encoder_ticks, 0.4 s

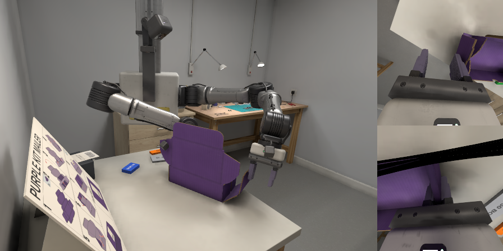R joints 99 -10 -109 85 -92 82 -47, 463 139 24, 23 -18 -96, -62 -79 0, 9. L joints 105 50 -114 73 110 -65 -19, 650 383 93, 23 -21 -95, -61 -79 3, 49. Torso joints 397. Base. Camera 1232 89 437, -95 10 -29, 9 99 4
3171,1936,813,3014,1001,2983,1509,9,3241,2617,754,2882,3305,1313,1831,49,397,0,0,2048

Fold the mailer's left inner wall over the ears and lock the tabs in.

3168,1931,801,3015,991,2982,1519,7,3221,2639,781,2966,3386,1300,1889,50,398,0,0,2048
